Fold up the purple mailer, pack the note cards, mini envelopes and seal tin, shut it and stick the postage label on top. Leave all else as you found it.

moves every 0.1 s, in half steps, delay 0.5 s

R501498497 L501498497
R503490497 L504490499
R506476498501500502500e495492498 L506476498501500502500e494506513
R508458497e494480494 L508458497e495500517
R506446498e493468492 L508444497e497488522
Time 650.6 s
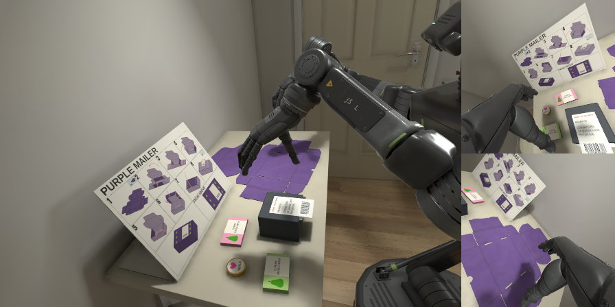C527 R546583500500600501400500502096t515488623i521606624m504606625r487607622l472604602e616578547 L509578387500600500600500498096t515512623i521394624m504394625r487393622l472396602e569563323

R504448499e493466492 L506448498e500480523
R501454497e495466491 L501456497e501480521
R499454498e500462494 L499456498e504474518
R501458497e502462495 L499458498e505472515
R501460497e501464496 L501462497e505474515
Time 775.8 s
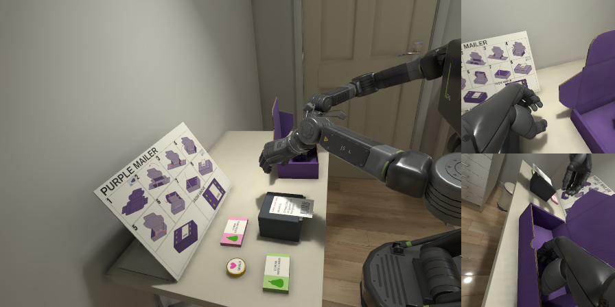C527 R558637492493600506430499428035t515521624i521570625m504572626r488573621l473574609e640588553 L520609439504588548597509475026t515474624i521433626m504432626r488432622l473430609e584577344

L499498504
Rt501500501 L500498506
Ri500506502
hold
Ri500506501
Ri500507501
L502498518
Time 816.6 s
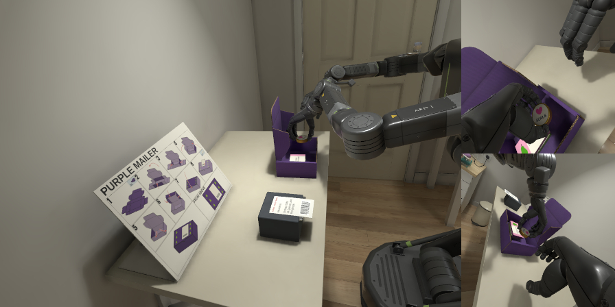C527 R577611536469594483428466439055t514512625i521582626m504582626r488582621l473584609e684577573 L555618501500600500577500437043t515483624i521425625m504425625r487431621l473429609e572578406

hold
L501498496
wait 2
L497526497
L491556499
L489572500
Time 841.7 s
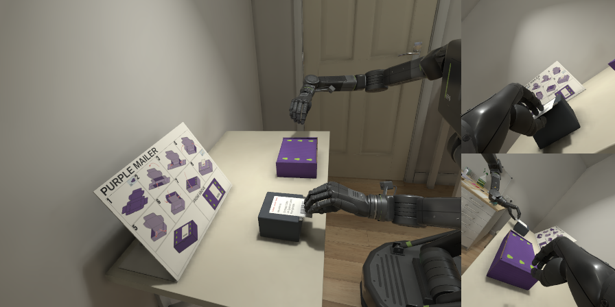C527 R561610523471585455461447425003t515538624i521556625m504555626r488556622l472558610e658589563 L536622397423558528554582480007t515466624i521443625m504445625r487445622l472443609e611571318

Lt501488496i499506497m500505499
Lt501485495i499507497m500505498r501503499
Li500505498r501504498
Li500505498m501506498l500501500
hold
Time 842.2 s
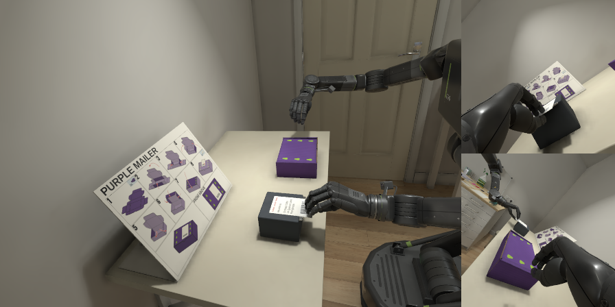C527 R561610523471585455461447425003t515538624i521556625m504555626r488556622l472558610e658589563 L536621397423557528554582480003t515464625i521447626m504446625r487450622l472448609e611570318

hold
hold
hold
hold
L501500502
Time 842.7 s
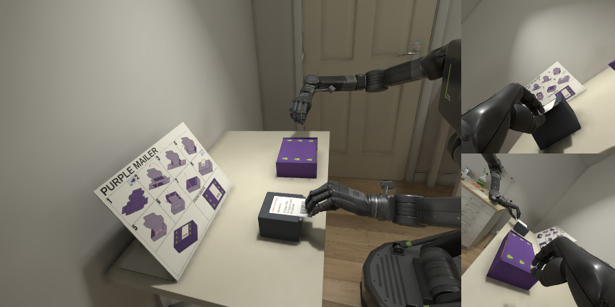C527 R561610523471585455461447425003t515538624i521556625m504555626r488556622l472558610e658589563 L536621397423557528553582480000t515463624i521449625m504447626r487450622l472451609e611570318

L497480503
L491458505
L486446507
L482444509t501490496m500504497r501505498
L477444508499500496500m500505497r501502499
L474444510497498491500i499506498
L477444508493498481500t501491497
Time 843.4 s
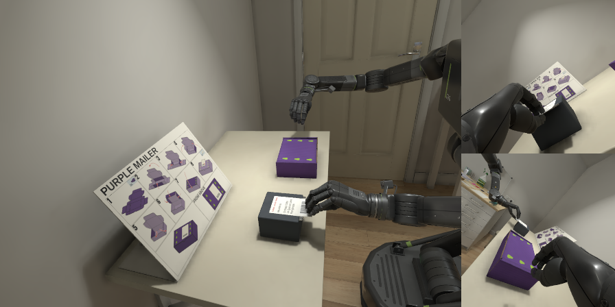C527 R561610523471585455461447425003t515538624i521556625m504555626r488556622l472558610e658589563 L536619397423557528554582480000t515461624i521449624m504449626r487450622l472451609e612569317

L482444509490500474500
L488448507488500468500
L493454505488500466500
L497458503487500464500
L498460513486500462500
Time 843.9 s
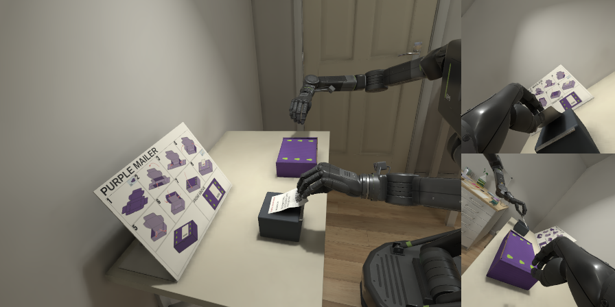C527 R561610523471585455461447425003t515538624i521556625m504555626r488556622l472558610e658589563 L530605399426562526558579479000t515459623i521448625m504449625r488454620l472451609e613564316

L505462530486500462500e452500526
L516474562490500472500e433502539
L526488589495500485500e420512556
L530498608498498494500e413522570
L530498613e412524581
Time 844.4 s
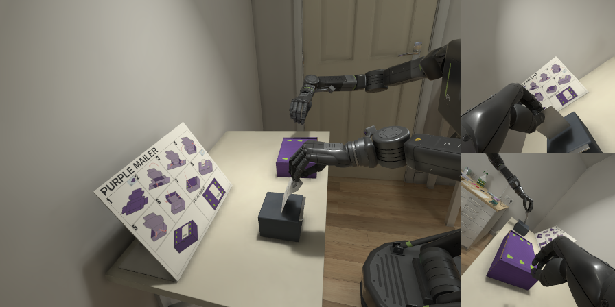C527 R561610524471585455461447425003t515538624i521556625m504555626r488556622l472558610e658589563 L528594400444581520576559473000t515460623i520448625m504449625r488454620l472451609e613561316

L533498614e415520594
L532500612500498500500e420518603
L531498610e428516613
L531500610501498502500e438514616
L532500612501498504500e446512622
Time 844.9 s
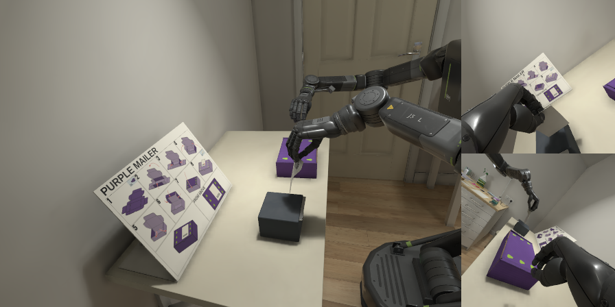C527 R561610524471585455461447425003t515538624i521556625m504555626r488556622l472558610e658589563 L533590420462591513586540470000t515460623i520448625m504449625r488454620l472451609e591565331

L531502610503498508500e458512619
L533510603504498518500e471520615
L534516600508498529500e482530611
L535524598512500540500e494538606
L534526594514500546500e503542603
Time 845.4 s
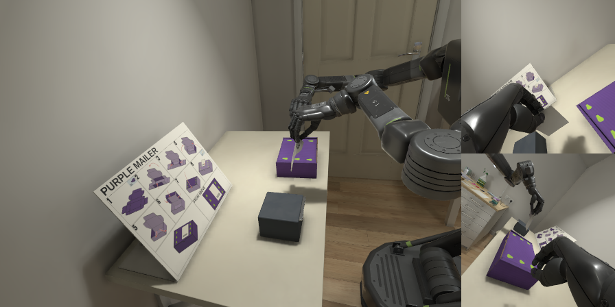C527 R561610524471585455461447425003t515538624i521556625m504555626r488556622l472558610e658589563 L540590449461591513587541472000t515460623i520448625m504449625r488454620l472451609e573569360

L534530594518500549500e512544604
L533528592518500549500e520542603
L525518563512502534500
L511504526505502515500
L500498500
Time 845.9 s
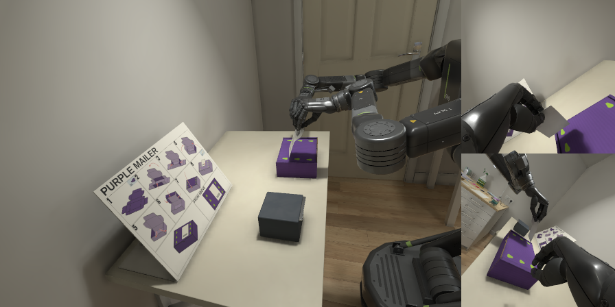C527 R561610524471585455461447425003t515538624i521556625m504555626r488556622l472558610e658589563 L548594476441579518575562476000t515460623i520448625m504449625r488454620l472451609e569576389

hold
hold
hold
L501498497t500492497r499499500
L502498495
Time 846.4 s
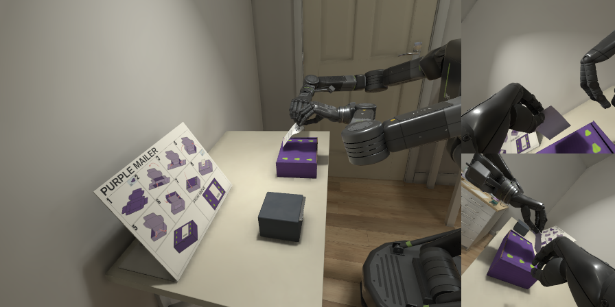C527 R561610524471584455461447425003t515538624i521556625m504555626r488556622l472558610e658589563 L552598493422557525555582483000t515460623i520448625m504449625r488454620l472451609e572582404

hold
hold
hold
L501506497500508500500
L505518496500514500500
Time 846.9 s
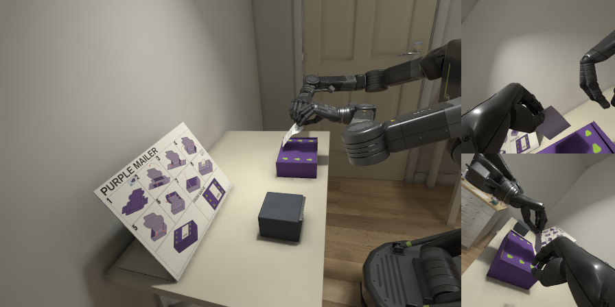C527 R561610524471585455461447425003t515538624i521556625m504555626r488556622l472558610e658589563 L552598493422557525554582483000t515460623i520448625m504449625r488454620l472451609e572582404

L506528494500510500500
L509532495
L515530495e505514502
L523528492e504512505
L524528491499500496500
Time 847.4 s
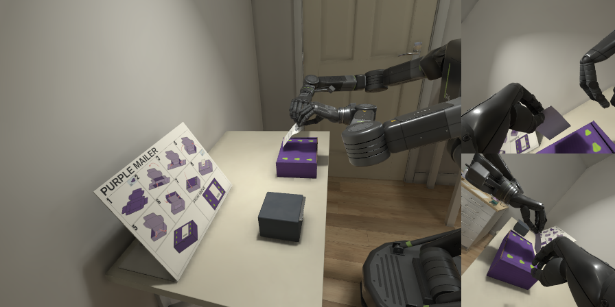C527 R561610524471585455461447425003t515538624i521556625m504555626r488556622l472558610e658589563 L553599493423557528554582481000t515460623i520448625m504449625r487453620l472451609e572583401

R500498494 L522528490497500492500
R488502472499498498500 L520528491497500491500
R475510447499496496500 L516530492496500489500
R466514436498496494500e457504475 L512532493494500483500
R468514435 L511530494493500479500
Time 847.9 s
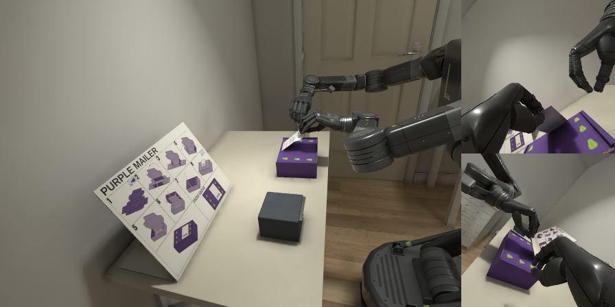C527 R561610524471585455461447425003t515538624i521556625m504555626r488556622l472558610e658589563 L556607492424557530553582479000t515460623i520448625m504449625r487453620l472451609e573587401

R473512437499500498500 L508518497495500485500
R480514439499500498500 Li500507497m500506497
R483514440
R484516444 L501498497
R488518462 L501498497
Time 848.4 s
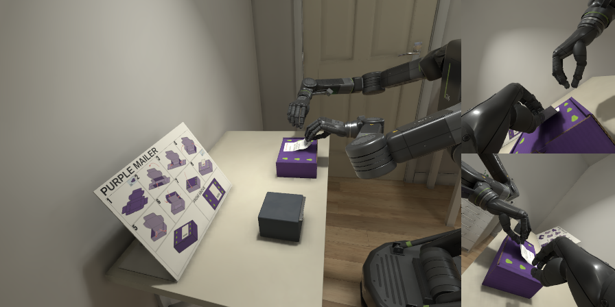C527 R556613514474585453461447425003t515538624i521556625m504555626r488556622l472558610e650590559 L560616490431567527562574476000t515460623i520448625m504449625r487453620l472451609e575591400

R495520481 Li500505498m501504498r501502500
R500524494
R501524497e499506496
R501516497
Lr500503498
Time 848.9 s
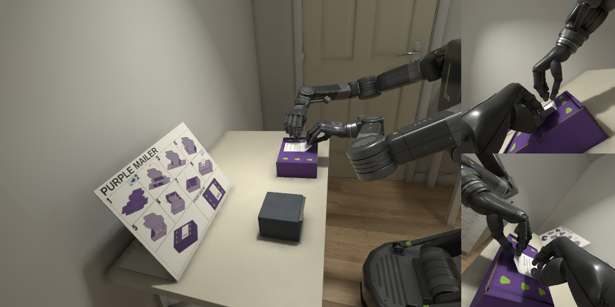C527 R550617499476585453461447425003t515538624i521556625m504555626r488556622l472558610e644594553 L561618490434570526566571474000t515461623i521449625m504450625r487452621l472451609e575591400

Rt498494502 Lt501490497
Rt498492503
Rt497491503
Rt497490503 L501496497500500500500
Rt497489503 Lt501492498i500503499m500503499
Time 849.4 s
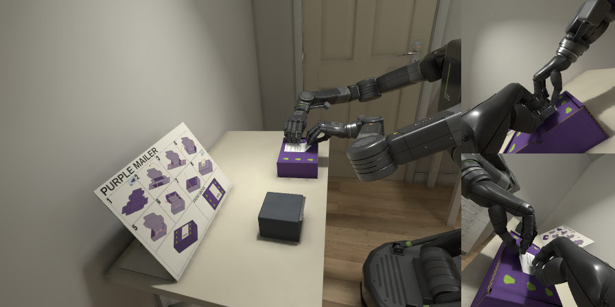C527 R550621498475585453461447425000t517543623i521556625m504555626r488556622l472558610e644595552 L561618490434570526566571474000t515461624i521449625m504450625r487452621l472451609e575591400

Rt497488503 Lt500497499i500501499m500501499r500501500
Rt497487503 Lt500501500i500499500m500499500r500499500l500499500
Rt496487503 Lt500501500m500498500r500498500l500498500
Rt496486503 Lt500502500i500498500m500498500r500498500l500497500
Rt496485503 L501498497t500503500i500497500m500497500r500497500l500497500
Rt496484503 Lt500506499i500492500m500492500r500493500l500493500
Rt496484503 Lt500508500i500491501m500490501r500490500l499490500
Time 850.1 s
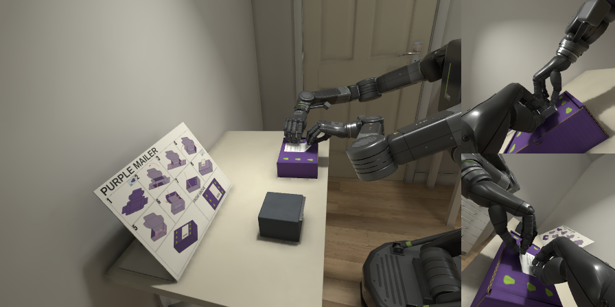C527 R550621498475585453461447425000t516542623i521556625m504555626r488556622l472558610e644595552 L561618490434571526566571474000t515462624i521449624m504450625r487452622l472451609e575591400

Rt496483503 Lt500507500r501492500l500492500
Lt499506500r501493500l500493500
Rt495482503 Ll500495500
Li500499500
Rt495482503 Lt499501500
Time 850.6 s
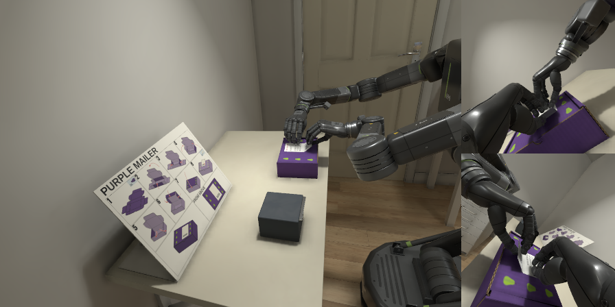C527 R550621498475584453461446425000t516541624i521556625m504555626r488556622l472558610e644595552 L561618490434570526566571474008t516467624i521444624m504444625r487446621l473445609e575591400

Rt495481503 L501494497t498500500
Lt498499500
Rt495481503 L501494497t498498500
Rt495480503 Lt499500500i500498500m500498500r500498500l500498500
L507496495
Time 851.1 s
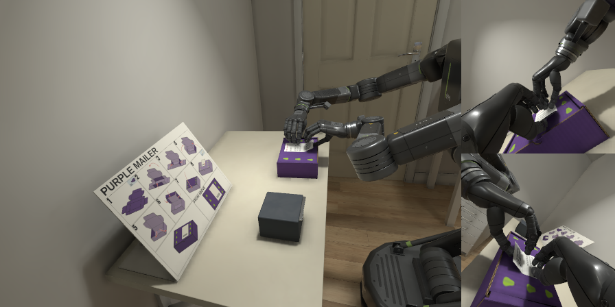C527 R550621498475584453461446425000t516540624i521556625m504555626r488556622l472558610e644595552 L561618490434570526566571474021t516474624i521438625m504438626r488438621l472435609e575591400

L512494493t499501500m500498500
Rt495479503 L517494494e499496504
L519492493t500499500
L517494494t501497500
Rt495479502 L519494493
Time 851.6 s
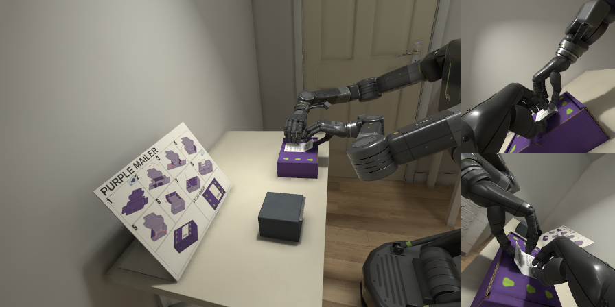C527 R550620498475584452461446425001t515540624i521556625m504555626r488556622l472558610e644595552 L561617490434570526566571474021t515473624i521437625m504437626r488437621l472434609e575591400

L521492494
L521490493
L515494495
hold
hold
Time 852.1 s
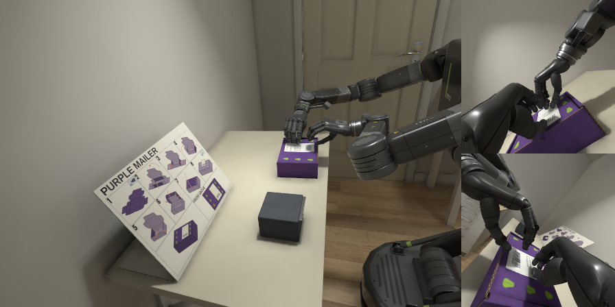C527 R550620497475584452461446425002t515539624i521556625m504555626r488556622l472558610e644595552 L565616488434570526566571474021t515472624i521436625m504436626r488436621l472433609e575591401

Rt496480504
Rt496481504
hold
L498500501
hold
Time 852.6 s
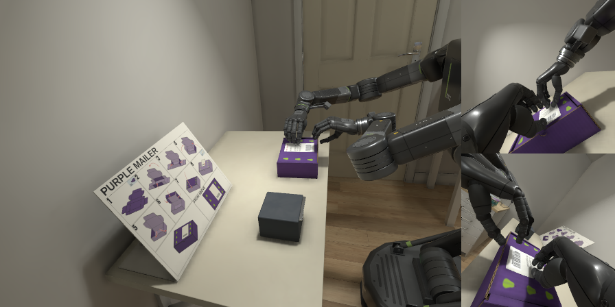C527 R550620497475584452461446425003t515538623i521556625m504555626r488556622l472558610e644595552 L569615487434570526566571474020t515471624i521436625m504436626r488436621l472433609e576592401

hold
Rt497481503
hold
hold
L490474495498492494500t500496500i500505500m500506500r500504500l500505500e494484506
L476452492495486487500
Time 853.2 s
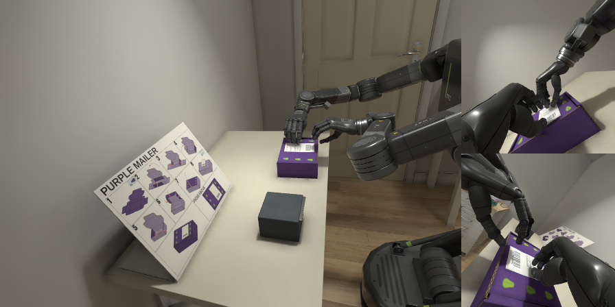C527 R550620497475584452461446425002t515539624i521556625m504555626r488556622l472558610e644595552 L569615488434570526566571474020t515471624i521436625m504436626r488436621l472433609e576592401

Rt497481502 L449460499494488483500t500496500i500505500m500506500r500504500l500505500
L420488508493494481500t500496500i500505500m500504499r500504500l500505500
L402502512494498483500t500496500r500504500e487476475
L400506513496500482500t500498500i500501500m500501500e488474479
L414518514496500482500t500496499i500502499m500502500e493484488
L431530514496500482500t500499500i500501500m500501500e497496499
L450538514497500486500t500497499i500502499
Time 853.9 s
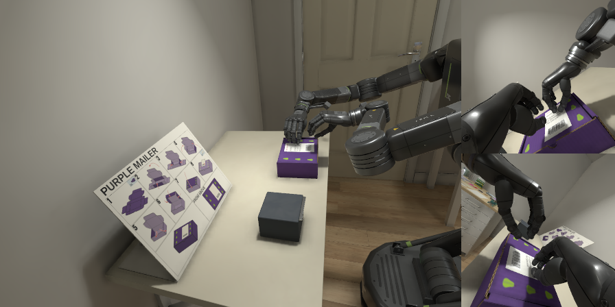C527 R550620497475584453461446425002t515539624i521556625m504555626r488556622l472558610e644595552 L559609487440578518575562477009t515466624i521442625m504443626r488440621l472439609e574588400

L465538510498502490500t500493498i499504499m500501499
L483534506t500500501i500499500m500499500
L498528501i500498501
Rt496482504 L519516493
L536508487
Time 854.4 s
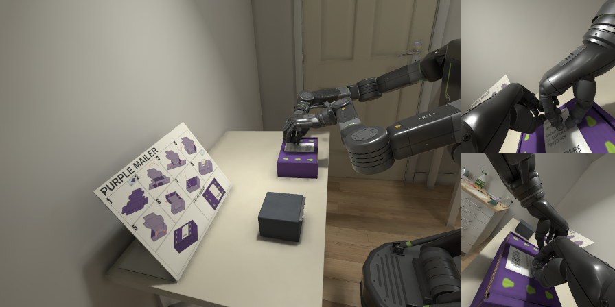C527 R550620497475584452461446425002t515539623i521556625m504555626r488556622l472558610e644595552 L539616491453587514583549475002t515462624i521445625m504445625r488443621l472442609e572585398

L544506486t499507501e502506495
L548506485t499508502e501504496
L545504484t499510502
Rm499501500 L547504483t499510503i500501500
L547504483t499511503
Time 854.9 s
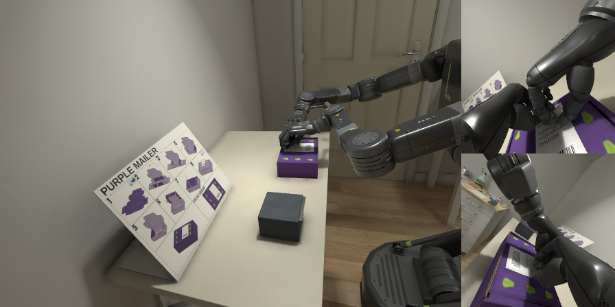C527 R550620497475584453461446425002t515539624i521556625m504555626r488556622l472558610e644595552 L539621491455588515584548474000t516456623i521444626m504444625r488443621l472442609e573587398

L545506484t499511503
L546506486t499511502
L544506486e503506503
L530506489497500499500t499512503
Rt497481502 Lt499513503
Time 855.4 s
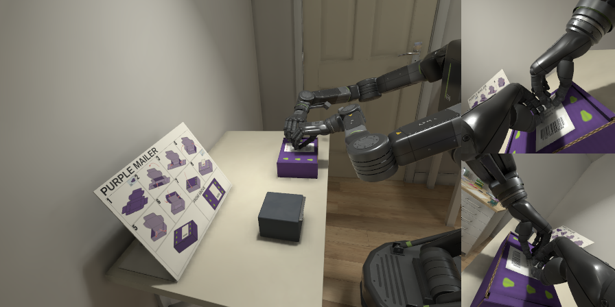C527 R550620498475584452461446425002t515539624i521556625m504556625r488556622l472558610e644595552 L552621487455588515584548474000t515459623i521444626m504444625r488443621l472442609e574590396

hold
Lt499512503
Rt497481503 L501502497t498512503
L502480495t498513503
L499456485499502496500t498516502i500497500m500497500r500497500l500497500
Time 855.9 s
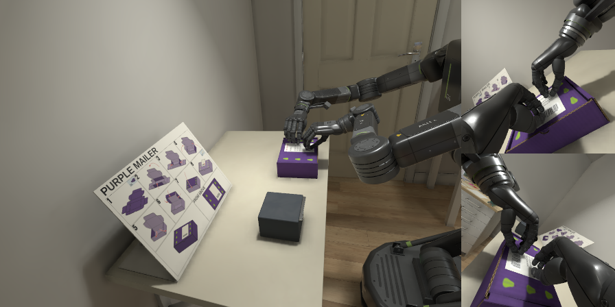C527 R550620497475584453461446425002t515539624i521556625m504556625r488556622l472558610e644595552 L560621485455588515584548474001t516460624i521444626m504444625r488443621l472442609e574591397

L487440453497506492500t499514500i500491500m500491500r500492500l500493500
R503508503 L476440422495510487500t501507498i500486500m500486500r500488500l499487500e483452406
R505486502 L470442400493514481500t501507498i500483500m500486500r500484500l500487500e488444379
R509460507504502499500t497477503i500504500m500504500r500504500l500504500 L470442394493516479500t501510499i500482500m500485501r500483500l499484501e501442368
R526444531507514495500t498475501i500510500m500510500r500509500l500509500 L472442393491516480500t500512500i500484500m500485501r500487501l500486500e514446367
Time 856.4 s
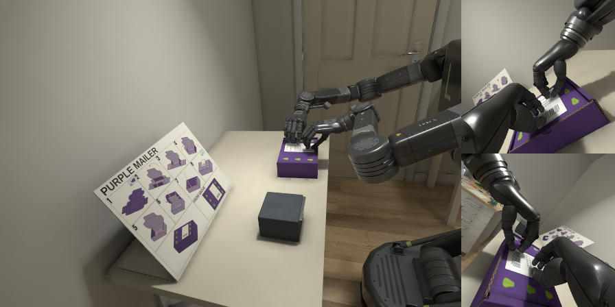C527 R550620497475584452461446425002t515539623i521556625m504556625r488556622l472558610e644595552 L560617484456589514584546473013t514472626i521444626m504443625r488443621l472441609e573589396

R546436558512526493500t501486499i500515500m501513500r500514500l499514500 L477442402492516484500i500490500m500489500r500489500l501490500e525446380
R563440579516536490500t502496498i500517500m500516500r500516500l501513500 L488464438494510489500l501493499
R565440585515540488500t502498498i500518500m500518500r500517500l501514500 L498486477
R562444590514542486500t502498499i500514500m500515500r500513500l501514500 L499500498499500498500m500499500r500499500
R555448582512538485500i500509500r500510500
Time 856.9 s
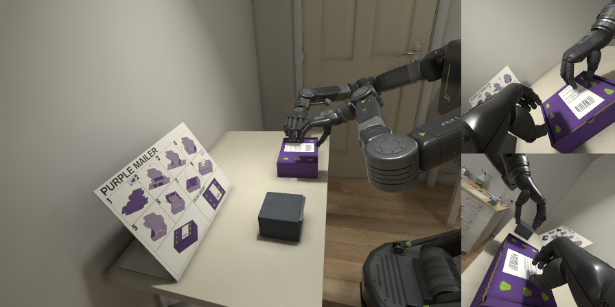C527 R551614500475586456457449425027t512517626i521559625m504560625r488560622l472562610e647591556 L553603460471595513586531461050t515486625i521420626m504422626r488421622l472420610e572576366

R535466551507524491500l500507499 L500500500
hold
R504498499
hold
R501498497500500500500
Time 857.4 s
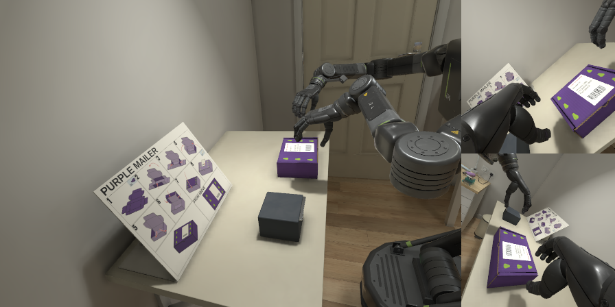C527 R567600523472593477429464440058t515510624i521583625m504583625r488582622l473584610e669575572 L551598452477597512586526456060t515491625i521416626m504416625r488415622l473413609e575572357

hold
L503498497
L503498497
L503498497
hold
hold
